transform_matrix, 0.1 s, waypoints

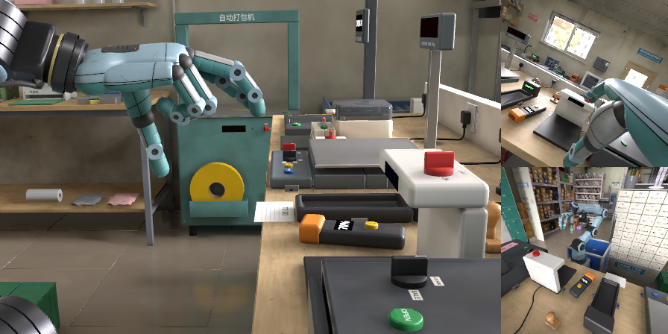R 516 65 1110, 51 25 -82, 84 6 54, 114, tips 18 -13 147, 28 124 148, 8 125 149, -11 47 79, -25 47 71. Camera 608 -600 1229, -6 97 -23, 100 5 -2
matrix: -0.190 0.837 0.513 0.516 0.966 0.065 0.251 0.065 0.177 0.544 -0.821 1.110; gripper: 0.114; thumb: 0.018 -0.013 0.147; index: 0.028 0.124 0.148; middle: 0.008 0.125 0.149; ring: -0.011 0.047 0.079; little: -0.025 0.047 0.071

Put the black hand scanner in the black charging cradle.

matrix: -0.408 0.802 0.436 0.544 0.912 0.332 0.241 0.101 0.049 0.496 -0.867 1.086; middle: 0.007 0.125 0.149; ring: -0.012 0.047 0.080; little: -0.024 0.045 0.072
